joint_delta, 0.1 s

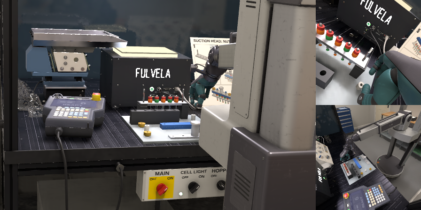R joints 7 80 197 13 -47 -10, 817 -41 60, -3 13 -99, 100 0 -3, 9, tips 18 28 104, 18 68 105, 7 36 86, -9 31 78, -18 32 70. Torso joints 673. Base. Camera -930 640 509, 93 -29 -23, -28 -96 6

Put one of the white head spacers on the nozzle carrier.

R500497500499503497499t500500500i500500500m499500500r500500500l500500500
